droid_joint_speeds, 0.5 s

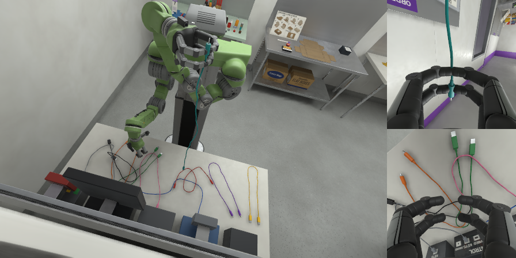R joints 3 -28 77 71 103 165 39, 447 -222 129, 4 -2 -100, 48 88 0, 22, tips 18 -19 131, 18 19 131, -18 19 130, -18 -19 131. L joints -53 76 60 23 39 115 73, 483 74 866, 64 77 2, -77 64 0, 0, tips 19 5 129, 18 -4 130, -18 -10 129, -18 11 129. Torso joints 749. Base. Camera 893 94 1124, -59 -2 -81, -23 96 14

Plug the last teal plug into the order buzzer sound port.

[-0.07, 0.04, 0.06, -0.15, -0.03, -0.02, 1.18, 0.82, 0.000, 0.000, 0.000, 0.000, 0.000, 0.000, 0.000, 0.000, 0.000, 0.000, 0.000, 0.000, -0.23, -0.02, -0.11, -0.08, -0.48, 0.38, -0.05, 1.00, 0.000, 0.000, 0.000, 0.000, 0.000, 0.000, 0.000, 0.000, 0.000, 0.000, 0.000, 0.000, 0.002, 0.000, 0.000, 0.000]
